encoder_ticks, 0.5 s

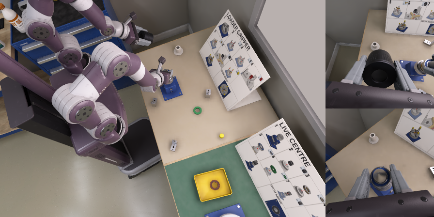R joints -18 0 69 101 150 37 7, 408 -7 185, 52 49 -70, 68 -73 1, 45. L joints -3 -5 36 136 0 -28 168, 403 169 274, 66 -4 -75, -22 -96 -14, 58. Torso joints 836. Base. Camera 242 -560 1085, 6 39 -92, 87 -48 -15
1846,2043,2832,3202,3750,2465,2122,45,2011,1986,2453,3593,2043,1732,3955,58,836,0,0,2048

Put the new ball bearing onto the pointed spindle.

1849,2045,2835,3201,3747,2471,2122,62,2010,1985,2452,3594,2044,1733,3954,48,836,0,0,2048
